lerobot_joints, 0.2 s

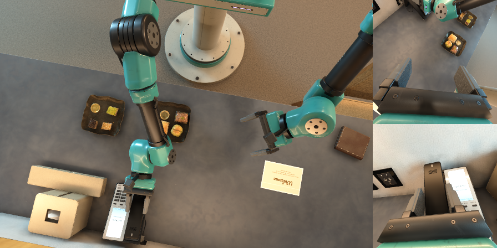R joints -7 75 57 10 -38 153, 967 -130 116, 100 4 -7, 4 -100 0, 46. L joints 10 33 108 -126 -36 -122, 678 184 246, 32 -69 -65, -90 -43 1, 94. Camera 776 0 1058, -12 -2 -99, -17 99 0
{"right_j1.pos": -7.0, "right_j2.pos": 75.1, "right_j3.pos": 57.1, "right_j4.pos": 9.5, "right_j5.pos": -38.2, "right_j6.pos": 152.8, "right_grip.pos": 49, "left_j1.pos": 9.7, "left_j2.pos": 33.5, "left_j3.pos": 107.9, "left_j4.pos": -125.9, "left_j5.pos": -35.6, "left_j6.pos": -122.2, "left_grip.pos": 100}

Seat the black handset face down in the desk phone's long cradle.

{"right_j1.pos": -6.7, "right_j2.pos": 76.0, "right_j3.pos": 56.0, "right_j4.pos": 9.6, "right_j5.pos": -38.5, "right_j6.pos": 152.8, "right_grip.pos": 36, "left_j1.pos": 9.7, "left_j2.pos": 33.5, "left_j3.pos": 107.9, "left_j4.pos": -125.9, "left_j5.pos": -35.6, "left_j6.pos": -122.1, "left_grip.pos": 100}
